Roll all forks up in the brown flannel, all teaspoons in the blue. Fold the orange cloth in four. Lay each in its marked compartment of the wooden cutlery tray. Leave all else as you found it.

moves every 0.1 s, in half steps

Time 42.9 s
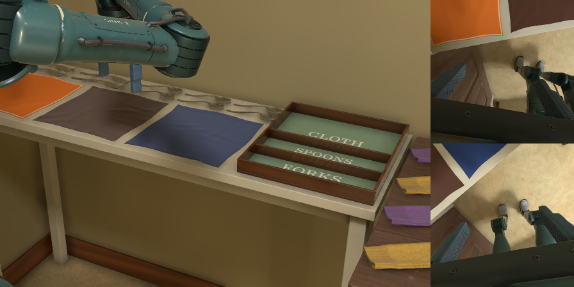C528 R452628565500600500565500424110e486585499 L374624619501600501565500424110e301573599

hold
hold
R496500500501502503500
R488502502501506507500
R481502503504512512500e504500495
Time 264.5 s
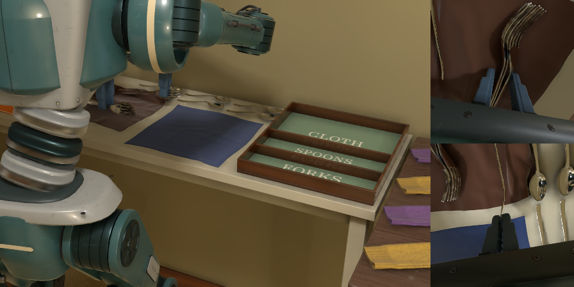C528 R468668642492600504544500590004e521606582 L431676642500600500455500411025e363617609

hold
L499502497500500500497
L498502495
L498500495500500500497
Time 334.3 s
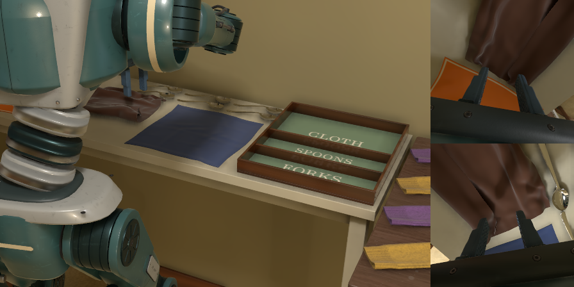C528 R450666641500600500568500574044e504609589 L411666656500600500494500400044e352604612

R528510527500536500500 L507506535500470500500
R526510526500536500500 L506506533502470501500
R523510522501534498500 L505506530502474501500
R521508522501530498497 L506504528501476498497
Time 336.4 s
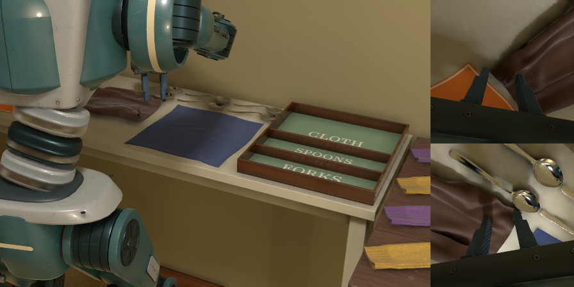C528 R461676652500600500595500532035e500611588 L414674669500600500532500405041e365607613

R500514500 L500518500
R500512500 L500514500
R500508500 L500508500
L500504500500500500497
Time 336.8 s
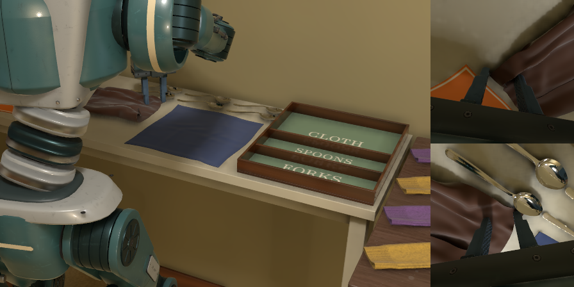C528 R461678652500600500595500532035e499612588 L414677669500600500533500405041e366609613

L500502500500500500509
L500502500500500500490
L500500500
L500500500500500500504
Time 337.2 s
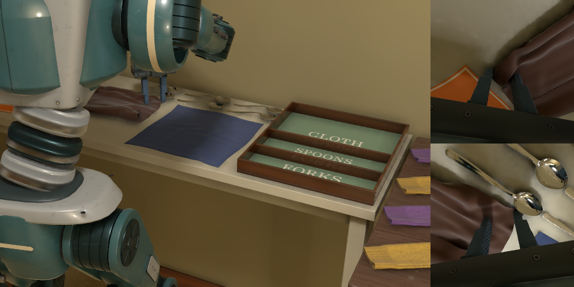C528 R461678652500600500595500532035e499612588 L414677669500600500532500405031e366609613

hold
hold
hold
R498502499500500500497 L500500500500500500497e498492504
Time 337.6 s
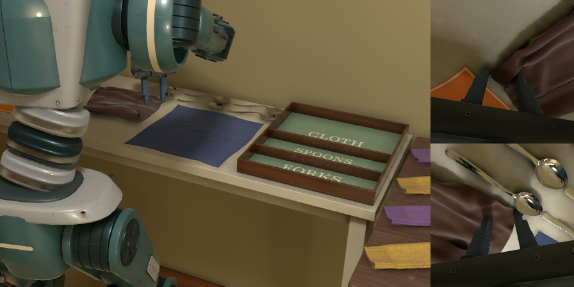C528 R461678652500600500595500532035e499612588 L414677669500600500532500405040e366609613

R496502498e500494504
R494500498 L500500500500500500497
R494500498500500500497 L501500498
R493502497 L501500498500500500497
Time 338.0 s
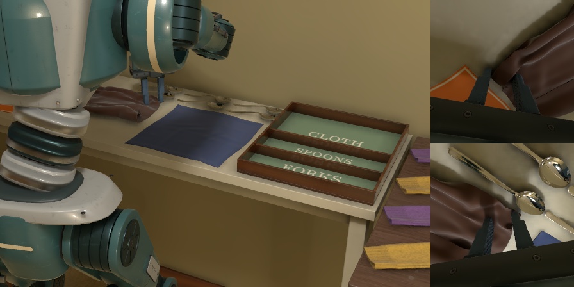C528 R460678652500600500595500532029e500612589 L414677669500600500532500405031e366608613

R493502497500500500497 L501500498
R492500499 L501500498500500500497
R492502499500500500497
R494502498 L500500500500500500497
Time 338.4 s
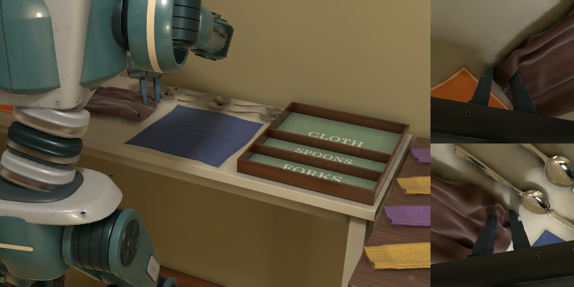C528 R458678651500600500595500532023e499612589 L414677669500600500532500405025e365608613

R494500498500500500497
L500500500500500500497
R498502499500500500497
L498500499500500500497
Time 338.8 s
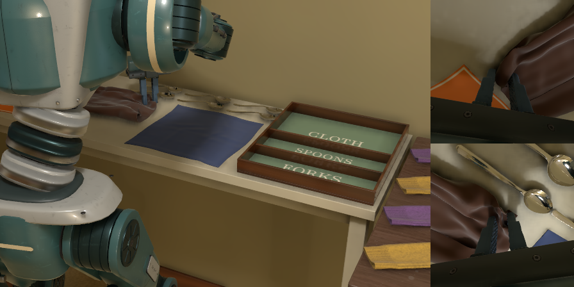C528 R458678651500600500595500532017e499612589 L414677669500600500532500405019e365608613

R500502500500500500497
L500500500500500500497
R500500500500500500497
L502500501500500500497
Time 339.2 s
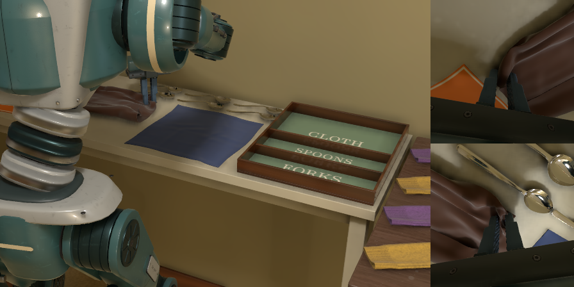C528 R458678651500600500595500532011e499612589 L414677669500600500532500405013e365608613

R500502500500500500497
L500500500500500500497
R500502500500498500497
L500502500500500500497
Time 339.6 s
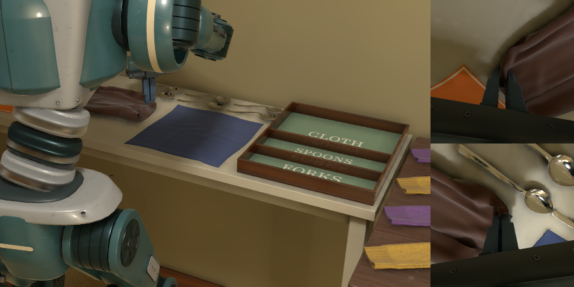C528 R457678651500600500594500533002e499612589 L414677669500600500532500405010e365608613

hold
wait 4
R500498500499498502500 L498498499499502497500
R501494498502494505500 L498494499498506495500
R499488497505490509500 L498488499497510490500
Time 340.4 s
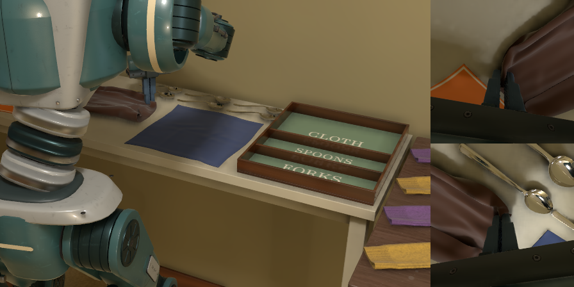C528 R457677651498600501594501535002e500612588 L414677669502600499530499405008e364608613

R500484496508486512500 L500482496495514487500
R498480495509482515500 L498480495493518484500
R499478493509480515500 L498478495494520482500
R499476493510480513500 L498476495496522483500
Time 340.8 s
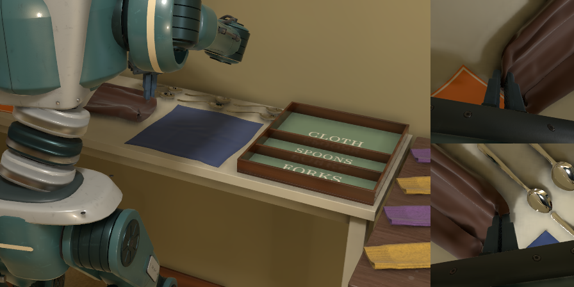C528 R457673650488599507588507547002e508613585 L414672668513599495517493402008e359607613

R499478493510480513500 L496478494496520483500
R497478492510480513500 L496480494497518486500
R497480490509480510500 L495480491497518486500
R496482488509482510500 L496480490498518484500
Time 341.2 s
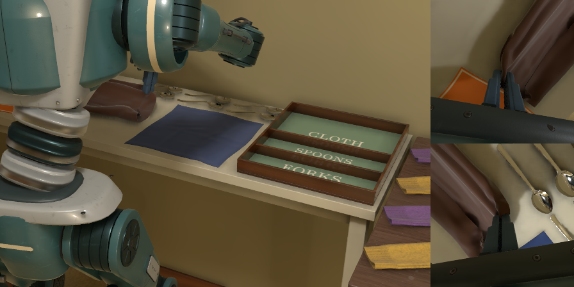C528 R457668648478597512579510561002e515613582 L413668666523597490501489401008e355607612

R495482485511482509500 L494480489500518485500
R495480485514480508500 L493480486502520486500
R494480482512480507500 L492480484502520486500
R492484482511482505500 L490482483503518488500
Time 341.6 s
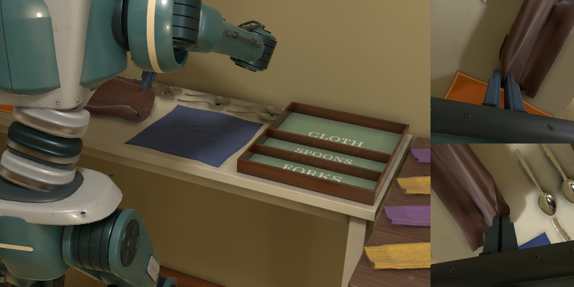C528 R456663645470594517568509572002e522614578 L411663663533594487485491402008e348607610

R492488482510480502500 L490484483506518490500
R492488477512478498500 L488488478508522490500
R490488472514476497500 L487488473510524491497
R484490470514476497500 L488488471511524489500
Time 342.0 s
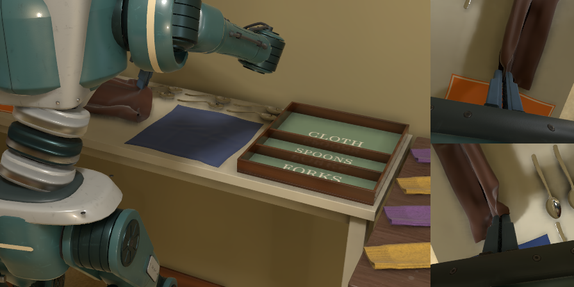C528 R454661639467592521556501583002e526614575 L409660658537592487469499405003e341608607

R484492470514476497500 L486492471511524489500
R488494476510480497500 L488494478507518492500
R493496484507488499500 L493494484504512495500
R497498492 L497498492503508499507
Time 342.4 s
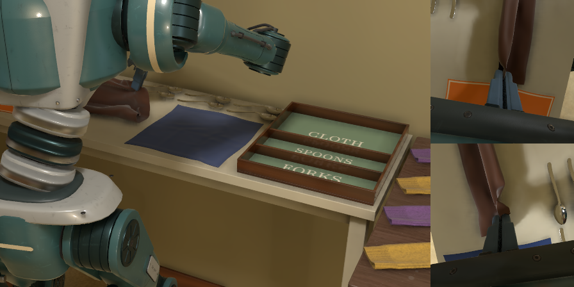C528 R451659634465591524543493590002e528614573 L406658653541590487456507410002e334609603

R499500497500498500500
L500500500500500500500
L500500500
hold
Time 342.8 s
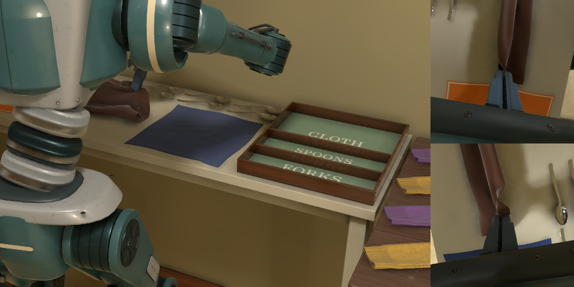C528 R451659634465591524543493590002e528614573 L406658653541591487455508411003e334609603

hold
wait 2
R499500497503496499500 L499502497503502499500
R498502495504492495500 L498502495504508500500
R497504492506488492500 L497502492510514502500
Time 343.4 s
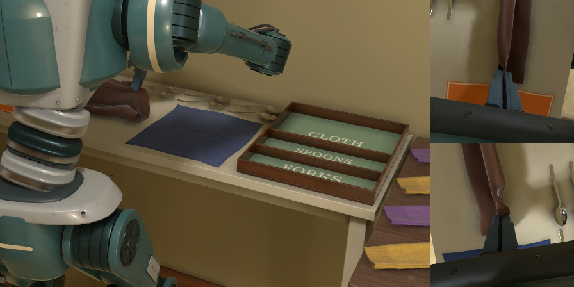C528 R451659634465591524541491591002e528614573 L406659652541591488454509412003e333609603

R494502489506482490500 L496504490514518502500e485492494
R493504486508476486500 L495508487517522501500
R491504485511474483500 L493506484519526501500
R492506484512474481500e495488513 L492508482521528502500
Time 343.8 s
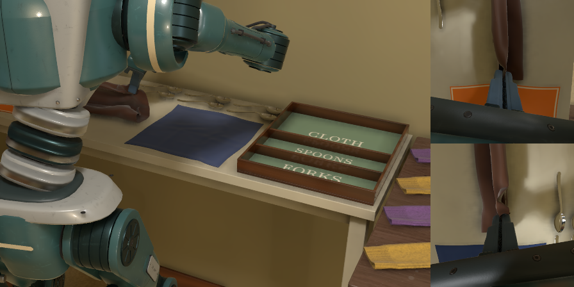C528 R449660631471592525523481595002e527613574 L405660649538592493439519423003e330608601

R492506484510472480500 L492508482523528503500
R492506484510472480500 L492510482523528503500
R492508484510474480500 L492510484521526502500
R493508486510476480500 L493510484521524502500
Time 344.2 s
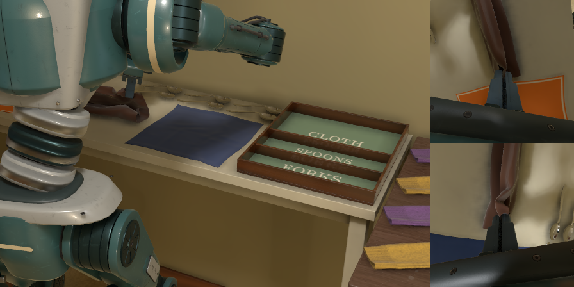C528 R447662627480594528499471596002e526610577 L403662646535594502424529442003e325608598

R492508488508480481500 L495510487520520504500
R494508489508482481500 L495510487519518506500
R494510489508484480500 L495510487521516506500
R494512489507484477500 L495512485522516509500
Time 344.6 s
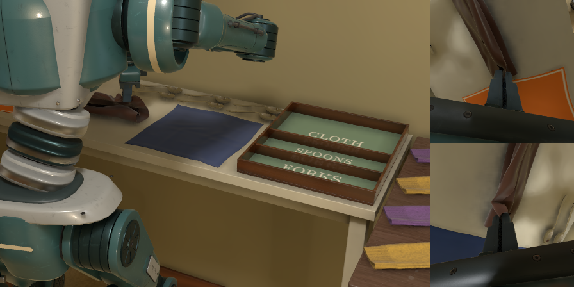C528 R446664624489594532481466592002e522609580 L402664643532594512416534458003e322608595

R494512489506484474500 L495514487522516509500
R496514490506486474500 L494514489522514509500
R496514490507488477500 L496512488522512509500
R495512491506490479500 L496510490520510508500
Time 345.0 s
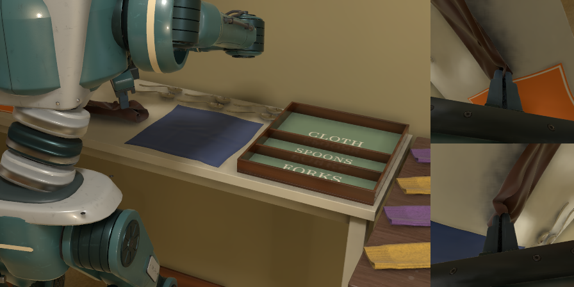C528 R445667622503593537465467587002e516609584 L401667640527593525409533474003e319608592

R496510494504490480500 L495510491519510508500
R498508495503492486500 L498508495513508505500
R500506496501496492500 L499506497507504503500
L501502498504502502500
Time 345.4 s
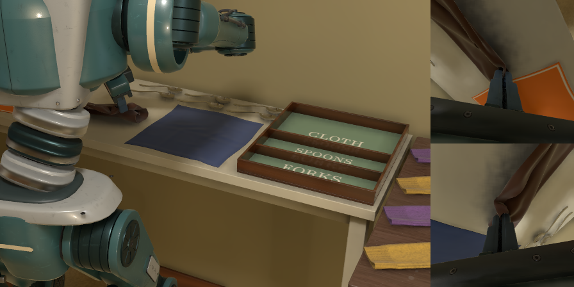C528 R444669621511591539456469584002e511609586 L400669639524591533407531482003e318609591

hold
R500500500
hold
L498502499
R498504499 L499504497499498502500
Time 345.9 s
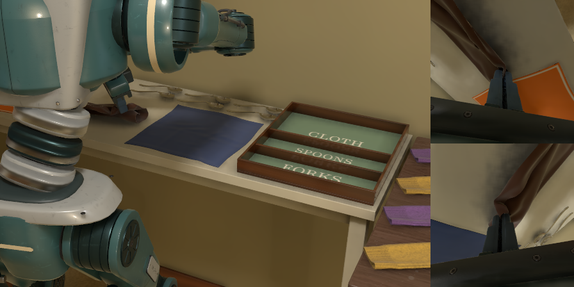C528 R444669621512591539456469584002e511609586 L400669638524591533407531482003e318609591

R497508497496502500500 L497508497498498504500
R498514495492504499500 L498514495495498507500
R497518492490504498500 L497520492494496508500
R497520492489504500500 L497520490494494508500
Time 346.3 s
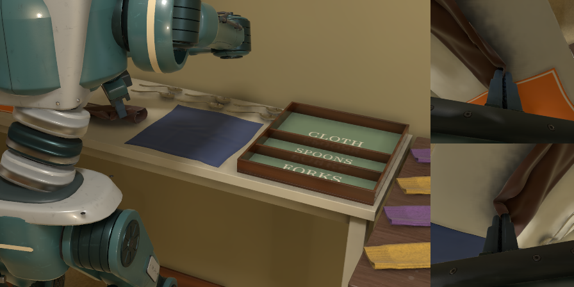C528 R443672619513593533458475587002e509610586 L400672637519593531406526479003e320611592

R497518492491504501500 L497520490494494508500
R498514495493504501500 L499516493495496507500
R498510495494504500500 L498510495496498505500
L499504497
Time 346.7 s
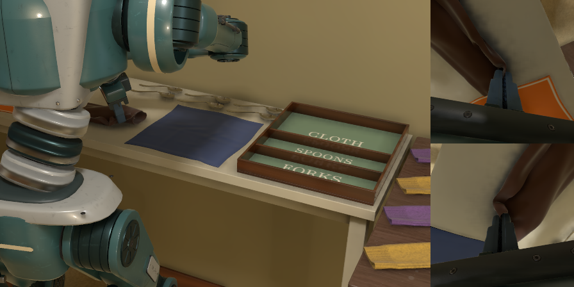C528 R443675618514595528461479590002e508612586 L400675635514595528405521476003e322612593

hold
R500500500
hold
R500500500500500500505 L500500500500500500510
L498500499500500500505
R500500500500500500505 L498500499500500500504
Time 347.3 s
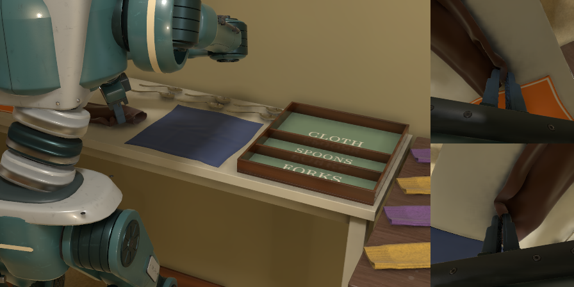C528 R443675618514595528461479590005e508612586 L399675635514595528405521476012e322612593

R501500498 L498500499
R502500496500500500505 L498500499500500500508
R502498496 L498498499
R502496496 L498496499
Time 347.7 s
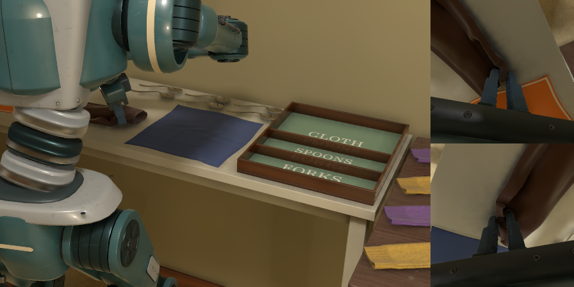C528 R443675617514595528461479590014e508612586 L399675635514595528405521476014e322612593

R500486496 L496486498
R500476496 L495478496
R498472495 L498472495
R499472493500500500504 L499472497500500500505
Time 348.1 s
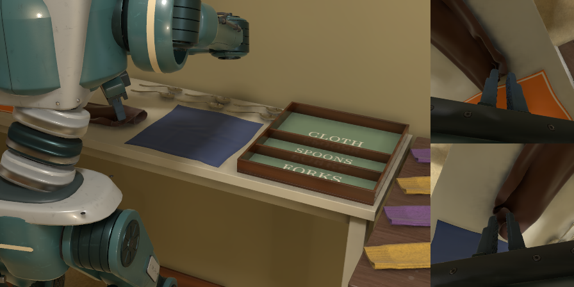C528 R443670616514595528461479590014e509610586 L398671634514595528405521476014e320610592

R500476496 L498478499499498502500
R500484500499502502505 L500486500497496501509
R498490504498506504500 L504490502496494498500
R498492506496512505504 L505492504496488500514
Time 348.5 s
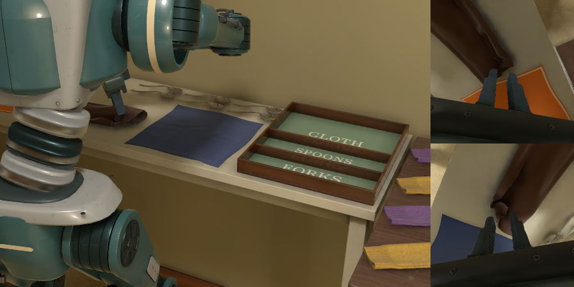C528 R442666616513595527463479591023e509609587 L398667634513595527406521473022e321609593

R496494509495516507500e497496503 L508494506493482501500
R497496514494520508505 L510496506491478501505
R496494516494522510500 L511496509491474501500
R496494516493526512505 L511496509489470500504e527500520
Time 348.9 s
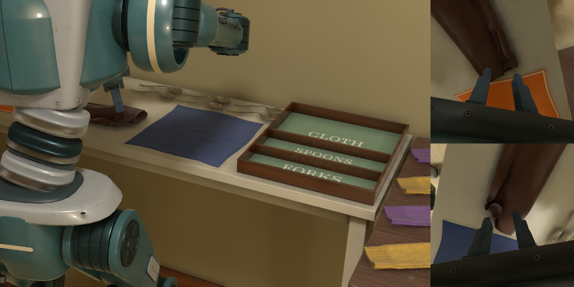C528 R442665619510597521478482596032e508609587 L400666636509597523412518456033e325610596

R495494517493528512500 L513496510489466500500
R494496519492530514504 L515496511488464502505
R496496520492530514500 L515496511487466501500
R496496520492530514505 L515496511487466501504
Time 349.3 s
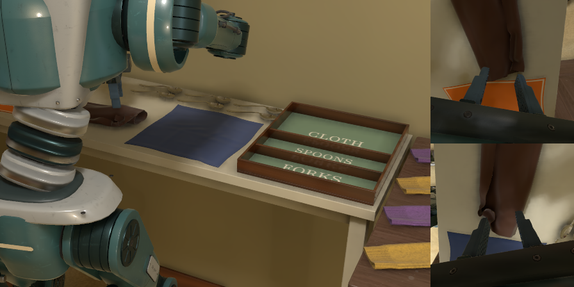C528 R441664623504599513502487599041e508611587 L404665638503599515426513433042e332611601

R494498519492530514500 L514496512488466502500
R493498517495530513504 L515498511489466500505
R496496516495526513500 L513498510489468500500
R496498516494524510505 L511498509489472500505
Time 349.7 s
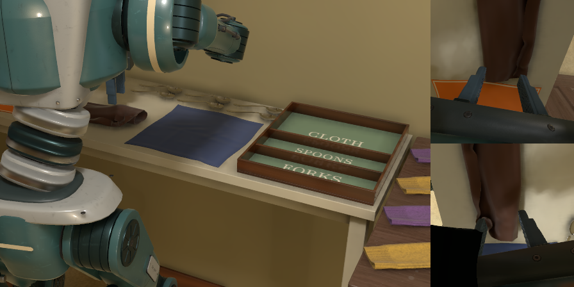C528 R439663626497600508523493597050e507612586 L406665640501600507444507418051e339612604

R497498514494520508500 L510498506491476501500
R495498511497516507505 L508498506494482500504
R499498508498512506500 L505498504496486500500
R498500504498508504500 L504500502497492501500
